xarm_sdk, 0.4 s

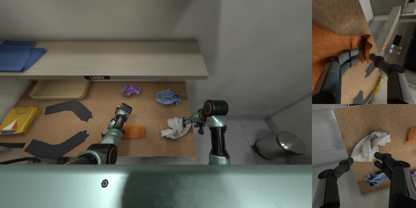R 381 -201 972, 8 17 -98, 9 98 18, 49, tips 0 -34 146, 12 32 146, -12 32 146. L 342 325 843, -57 57 -60, -42 42 80, 24, tips 0 21 145, 12 -20 146, -12 -20 146. Base. Head 0 58. Camera 122 0 1618, 53 0 -85, 0 -100 0
right.set_servo_cartesian([381.2, -201.2, 971.7, 169.6, 3.8, 173.8])
right.set_gripper_position(328)
right.move_thumb(0.0, -33.9, 145.9)
right.move_index(11.5, 31.8, 146.4)
right.move_middle(-11.5, 32.1, 146.4)
left.set_servo_cartesian([342.2, 325.3, 842.6, 126.7, -0.1, -135.0])
left.set_gripper_position(161)
left.move_thumb(0.0, 21.4, 145.1)
left.move_index(11.5, -19.6, 146.4)
left.move_middle(-11.5, -19.5, 146.2)
base.move(0.0, 0.0, 0.0)
head.move(0.0, 58.0)

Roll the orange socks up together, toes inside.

right.set_servo_cartesian([381.4, -201.0, 971.7, 169.6, 3.9, 173.8])
right.move_thumb(0.0, -33.6, 145.9)
right.move_index(11.5, 32.2, 146.2)
right.move_middle(-11.5, 32.8, 146.1)
left.set_servo_cartesian([343.5, 323.4, 846.3, 128.3, 0.3, -135.0])
left.set_gripper_position(177)
left.move_thumb(0.0, 22.0, 145.3)
left.move_index(11.5, -21.5, 147.3)
left.move_middle(-11.5, -21.4, 147.0)
base.move(0.0, -0.2, 0.0)
head.move(0.0, 57.9)
